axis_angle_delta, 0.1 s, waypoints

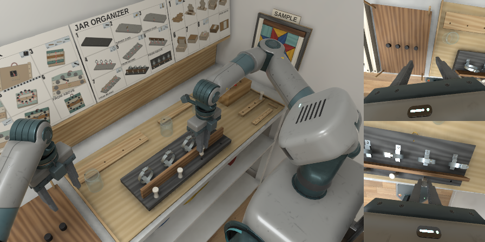R 448 -124 112, 0 0 -100, 0 -100 0, 19. L 564 356 185, 0 0 -100, 26 -97 0, 77. Base. Camera 13 413 887, 52 -51 -68, -70 -71 0

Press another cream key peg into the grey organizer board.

right position: 0.0 -0.1 -0.9; rotation: -0.59 0.75 0.28 0.8; gripper: 0.0
left position: 0.0 -0.1 0.0; rotation: -0.05 0.68 -0.73 0.7
base: 0.0 0.0 0.0
